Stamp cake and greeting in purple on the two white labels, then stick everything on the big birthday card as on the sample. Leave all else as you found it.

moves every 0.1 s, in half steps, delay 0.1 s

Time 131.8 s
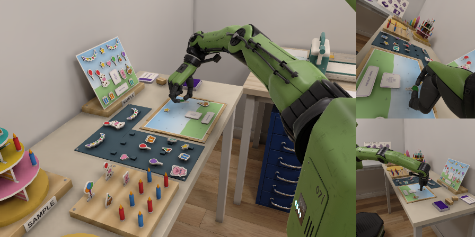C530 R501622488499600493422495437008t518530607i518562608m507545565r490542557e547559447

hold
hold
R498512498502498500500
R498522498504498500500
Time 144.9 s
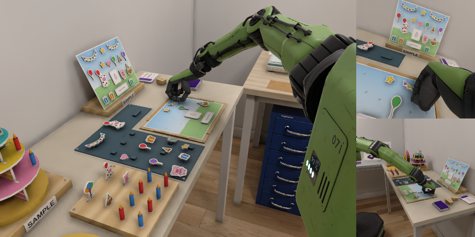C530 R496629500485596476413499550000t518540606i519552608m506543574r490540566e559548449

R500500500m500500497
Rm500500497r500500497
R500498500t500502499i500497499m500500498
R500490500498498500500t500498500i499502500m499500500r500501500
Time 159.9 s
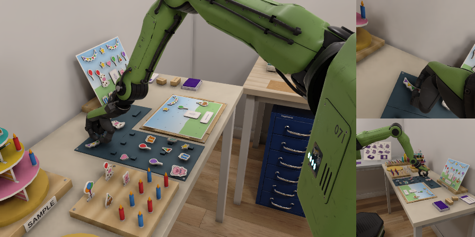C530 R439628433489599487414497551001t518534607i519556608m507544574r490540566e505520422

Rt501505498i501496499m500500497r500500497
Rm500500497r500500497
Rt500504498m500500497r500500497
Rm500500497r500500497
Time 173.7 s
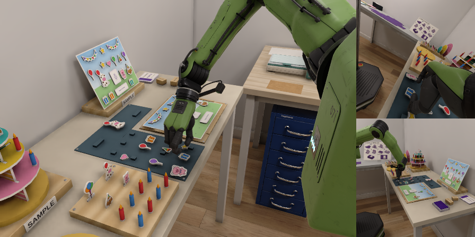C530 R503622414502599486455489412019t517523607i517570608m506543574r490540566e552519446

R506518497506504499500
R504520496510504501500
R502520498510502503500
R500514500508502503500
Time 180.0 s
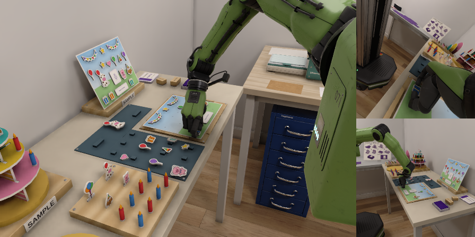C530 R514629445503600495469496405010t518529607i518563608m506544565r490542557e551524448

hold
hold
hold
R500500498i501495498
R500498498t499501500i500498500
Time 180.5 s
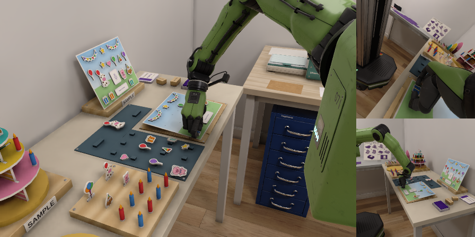C530 R514629445503600495469496405010t518529607i518563608m506544565r490542557e551524448

R500492500498500500500t500499500i500501500
R500488500496500500500t500497500i500502500
R500490504496500498500t500496500i500504500
R501492510t500498500m500499504r500499503
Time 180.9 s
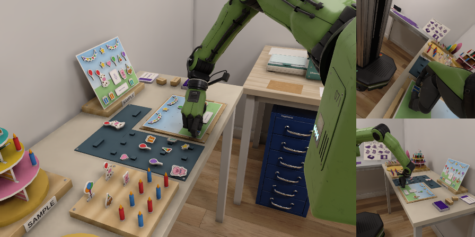C530 R514628445503600494469495405011t517528607i518564608m506544565r490542557e551523448

R500498520502502496500m500500506r500499505
R499502528507502495500i500501499m500500506r500498506
R498506520506502497500m500500505r500499505
R499508508504500498500m500500504
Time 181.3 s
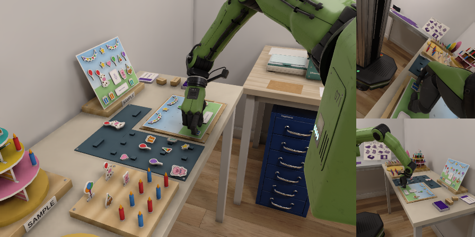C530 R514627449505600495468497405015t517526607i518567608m506544570r490541562e549524448

R500506500r500500502
R498504500502500500500
hold
R500502500
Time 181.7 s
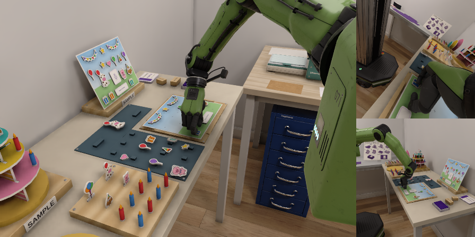C530 R514628450506600498468500405015t517526607i518567607m506544574r490540566e549524447

R500504500i499500501
hold
R500504500502502500500
hold
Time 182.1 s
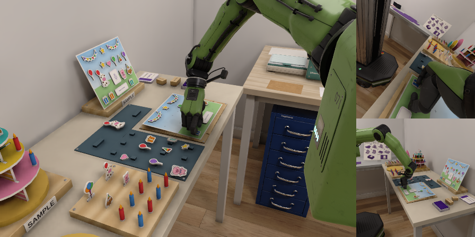C530 R514628450506600498468500405014t517526607i517566607m506544574r490540566e549524447

Ri499501502
Ri499502502
hold
hold
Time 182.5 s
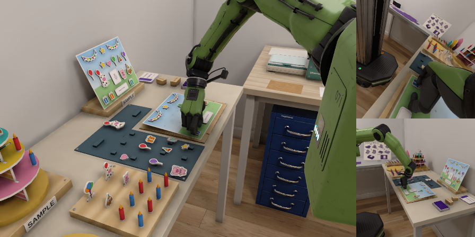C530 R514628450506600498467500405014t517526607i517566607m506544574r490540566e549524447

R500494500496500500500
R498484500492500499500
R498476498490500499500
R495472493490502497500i500500499
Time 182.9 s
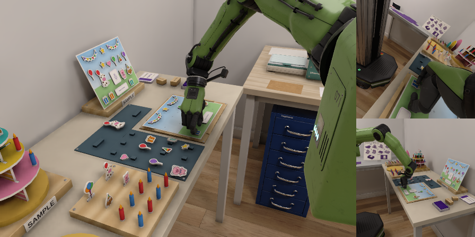C530 R514627450506600496467498405015t517526607i517568609m506544574r490540566e549524447

R480470478492510495500i500499499
R466472460495520491500
R460482445497528488500t500501500
R461492437502532486500
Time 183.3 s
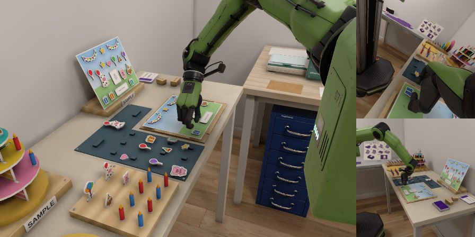C530 R510621445509599490460494408015t517526607i517567608m506544574r490540566e550521447

R467502436503532488500
R475508439505530491500
R485512452505526492500
R492510465505518494500
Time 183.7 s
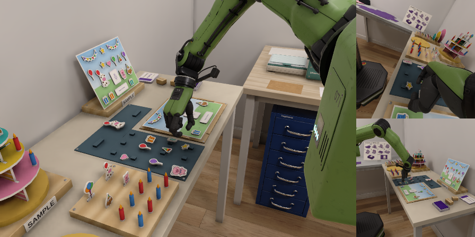C530 R503621432516598490440501420014t517527607i517567608m506544574r490540566e548516446

R496506481502510496500
hold
hold
R502500500
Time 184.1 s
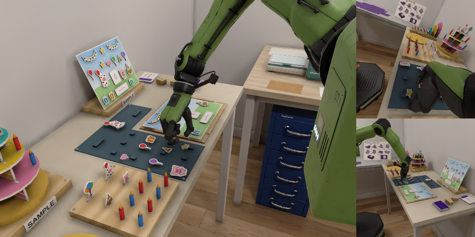C530 R502622427518598490434505425014t517527607i517567608m506544574r490540566e547515445

hold
hold
hold
R500500498
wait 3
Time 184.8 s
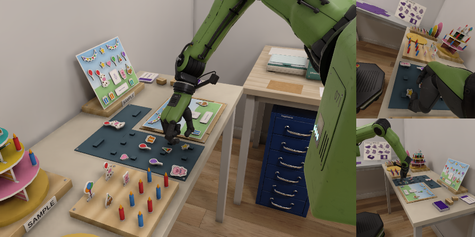C530 R502622427518598490434505425014t517527607i517567608m506544574r490540566e547515445

R506512497502502500500t500497500i500503500
R511524495506502499500
R508528497508502499500
R502522498510502501500
R500516498510502501500
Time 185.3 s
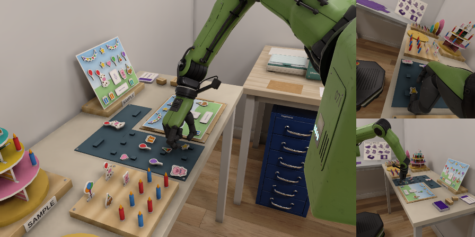C530 R504626427518598493433507426018t517524607i517570608m506544574r490540566e547517445

R500510500
R500506500504500500500
hold
hold
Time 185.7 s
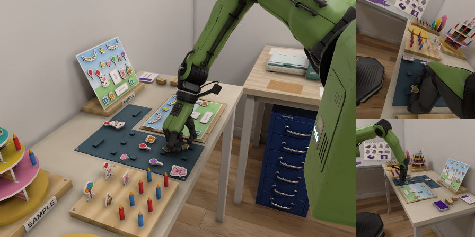C530 R504629427518598498432511427018t517524607i517570608m506544574r490540566e546517445

hold
Rt500505500i500495500
hold
Ri500495500
Ri501495500
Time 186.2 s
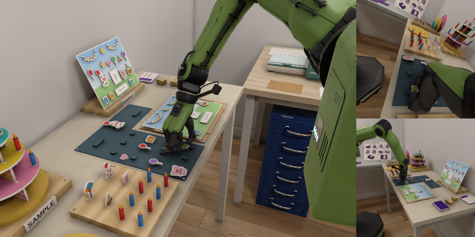C530 R504629427518598498432511427012t517528607i517566608m506544574r490540566e546517445

Ri501495500
Rt500502500i501495500
Rt500499499i500499499
Rt500502498i500497498m500500499r500500499
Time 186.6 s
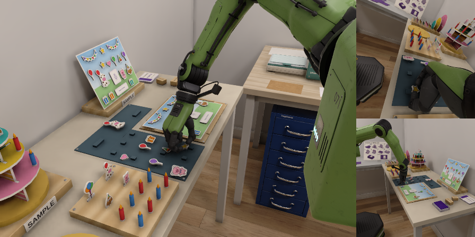C530 R504629427518598498432511427009t517529607i518562609m506544574r490540566e546517445

Rt500503498i500496498m500500497r500500497
Rt500504498
Ri501495498m500500497r500500497
Rm500500497r500500497
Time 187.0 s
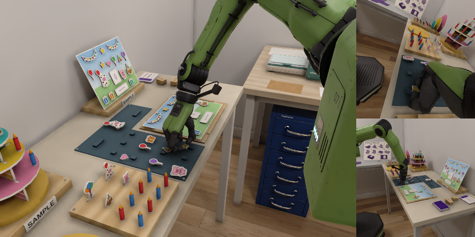C530 R504629427518598498432511427009t518530606i518563609m506544571r490540563e546517445

Rt500502499m500500497
Rt500501499i501496498m500500497r500501498
hold
R500494498498500500500t499501499
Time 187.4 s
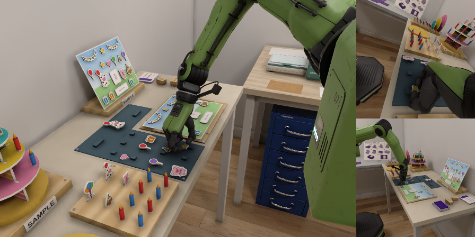C530 R504629427518598498432511427009t518530607i518563609m506544567r490541560e546517445

R500486498492498499500
R500476500488498499500
R500472502486496498500
R494468515488496503500
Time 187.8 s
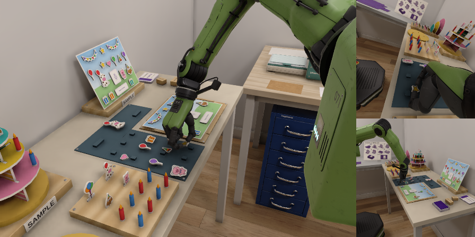C530 R504625426518598492433507426009t518529607i518563609m506544567r490541560e547516445

R484462538491496507500
R477454560497496510500
R475450576501494512500
R475448582504494517500
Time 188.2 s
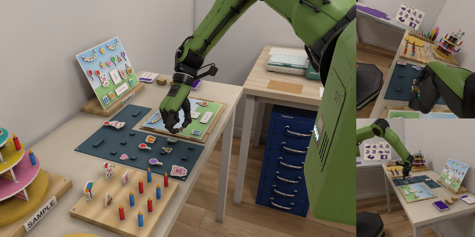C530 R500617436513598488435499424009t518529607i518563609m506544567r490541560e550516446

R479446582506496517500
R483442583506496517500m500500501r500500501
R485440581508496517500i500495498
R487440577510496517500t499502499m500500499r500500499
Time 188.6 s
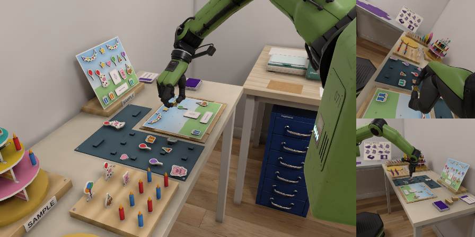C530 R495605454501600492439494421009t518529607i518563609m506544567r490541560e553515447

R492440574510496515500i501495497
R497444564511498513500i501494497r500501498
R498454550509498511500t500503498m500501498
R498472532505500507500r500501499
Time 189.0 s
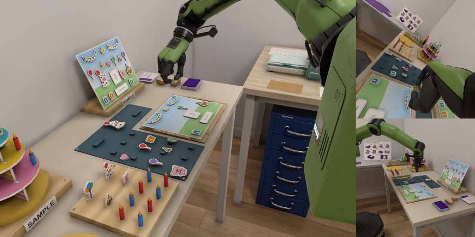C530 R494593468490599499441494420009t518529607i518562608m506544566r490542558e555513447

R498490514502500502500
hold
hold
hold
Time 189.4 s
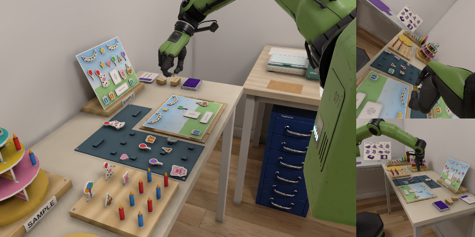C530 R493590472488599501441494419010t518529607i518562608m506545565r490543558e556514447

hold
hold
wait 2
R500504498
R500512498e500512500
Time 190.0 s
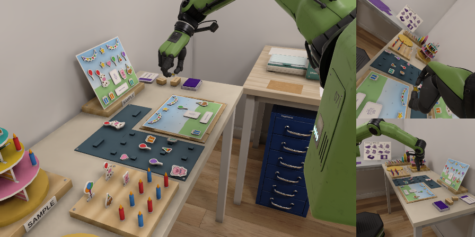C530 R493590471488599501441494419010t518529607i518562608m506545565r490543558e556514447

R500526500e500528500
R498540500e500540500
R498552502e500546500
R498556500e500548500
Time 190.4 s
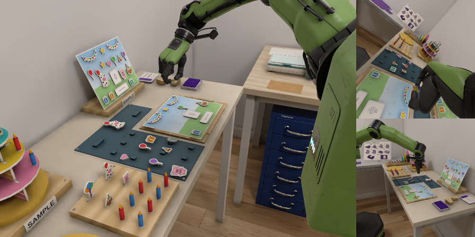C530 R493597471488599501441494419010t518529607i518562608m506545565r490543558e556519447

R500554500e502548500
R500548500e502546500
R498548502e500546500
R498546502e500546500
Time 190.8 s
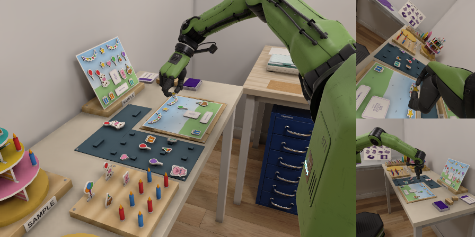C530 R494608471488599501441494419010t518529607i518562608m506545565r490543558e556529447

R498544500e500544500
R498544500e500544500
R498546500e500546500
R500540502e500544500
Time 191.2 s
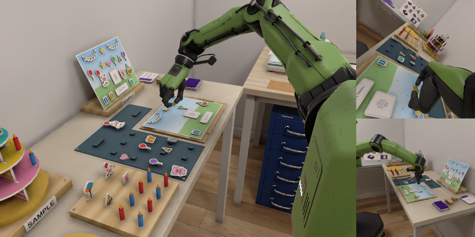C530 R493618471488599502441494419010t518529607i518562608m506545565r490543558e556539447

R500528502e500536500
hold
hold
Rt498503498r500500499
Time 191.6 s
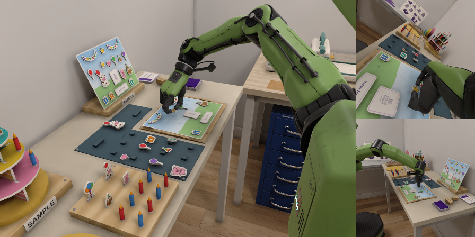C530 R493623472488599501441494419010t518529607i518562608m506545565r490543558e556546447

hold
hold
R498508498502498500500
R496514496506496501500
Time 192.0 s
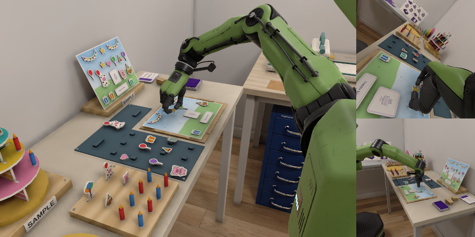C530 R493623471488599501441494419010t517529607i518562608m506545565r490543557e556546447

R496518498506498501500
R498518500
R500516500502502500500
R500512500502502500500
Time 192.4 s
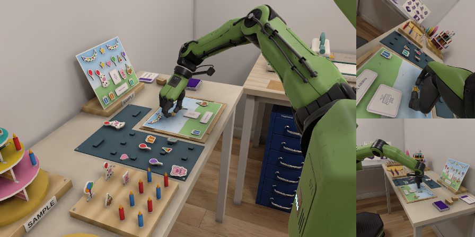C530 R493627471488599504442496419010t517529607i518562608m506545565r490543557e555546447

R500508500502500500500
hold
R500502498
R500504500
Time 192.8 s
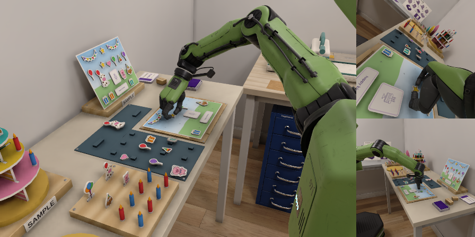C530 R493628471488599505442497419010t517529607i518562608m506545565r490543557e555547447

hold
R500504500
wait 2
Rt500502499i501497499
R500502498t500500501i500499500
R500496498t500498500i500502500
R500492500498500500500t500497500i500503500
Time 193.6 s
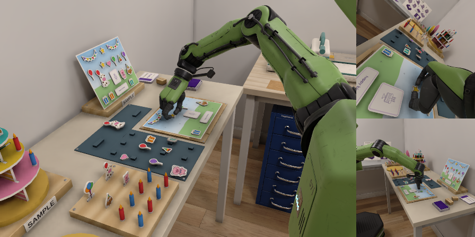C530 R493628471488599505442497419010t517529607i518562608m506545565r490543557e555547447

R501490506500500498500t500497500i500504500
R503490510500498496500t500499500i499503500m500499504r500499504
R508494521505498492500t500500499m500500506r500499505
R511500531507500489500t500501499m500500506r500499505
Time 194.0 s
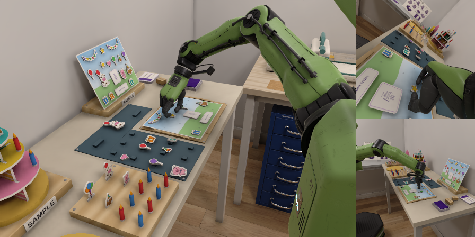C530 R493626473490599505443498418014t517526607i517566608m506544567r490542559e554547447

R507504523m500499505r500499505
R503506508m500499504r500499504
R500506500502500500500
hold
